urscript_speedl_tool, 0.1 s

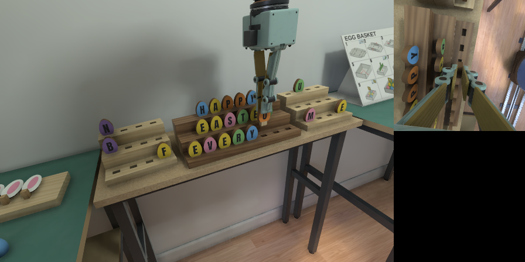R 178 216 565, -1 100 -1, 32 0 -95, 10. Base. Camera 1144, -5 44 89, 99 11 0

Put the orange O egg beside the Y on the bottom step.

speedl(in_tool([0.006, 0.002, 0.077, 0.00, 0.00, 0.00]), a=5)
rq_move(255)
set_base([0.000, 0.000, 0.00])
